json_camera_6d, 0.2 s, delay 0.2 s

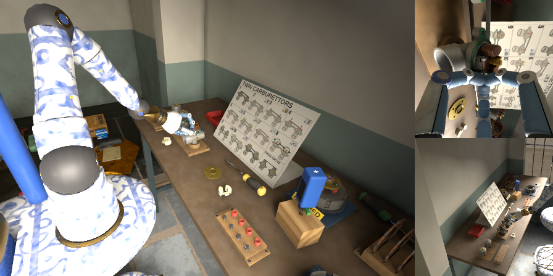R -59 -33 939, 72 28 64, 68 -49 -55, 0, tips 0 -6 131, 6 5 130, -5 3 131. Base. Camera 1410, 2 -85 -52
{"arm": {"position": [-0.059, -0.033, 0.939], "rotation": [-0.162, -0.826, 0.540, 0.677, -0.491, -0.549], "gripper": 0.000, "thumb": [0.000, -0.006, 0.131], "index": [0.006, 0.005, 0.130], "middle": [-0.005, 0.003, 0.131]}, "base": [0.000, 0.000, 0.000]}

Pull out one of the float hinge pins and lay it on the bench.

{"arm": {"position": [-0.058, -0.032, 0.935], "rotation": [-0.191, -0.836, 0.514, 0.629, -0.506, -0.590], "gripper": 0.004, "thumb": [0.000, 0.006, 0.122], "index": [-0.010, -0.005, 0.117], "middle": [0.012, -0.007, 0.116]}, "base": [0.000, 0.000, 0.000]}
